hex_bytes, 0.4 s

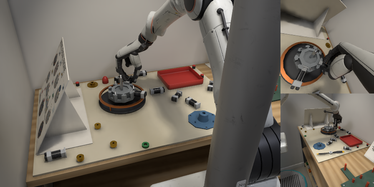R -58 542 1035, 4 100 3, -90 3 43, 18, tips 22 46 176, 34 85 178, 9 86 178, -14 61 79, -31 59 72. Base. Camera 628, -1 52 86, 100 2 0

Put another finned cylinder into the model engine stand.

7FC8038827BE81F7FEF98800800800800800800800800800800800800800800800800800800
